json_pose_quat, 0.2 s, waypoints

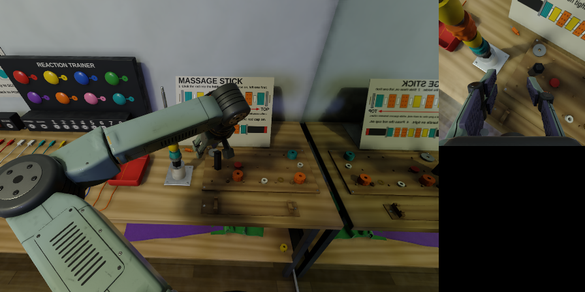R 712 155 179, 35 34 -87, 67 -74 -1, 49. Base. Head 11 42. Camera 238 17 624, 73 15 -67, 20 -98 0
{"arm": {"position": [0.712, 0.155, 0.179], "rotation": [0.097, -0.903, -0.347, -0.233], "gripper": 0.049}, "base": [0.000, 0.000, 0.000], "head": [0.201, 0.728]}

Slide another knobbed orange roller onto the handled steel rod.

{"arm": {"position": [0.730, 0.107, 0.135], "rotation": [0.111, -0.873, -0.418, -0.224]}, "head": [0.199, 0.728]}
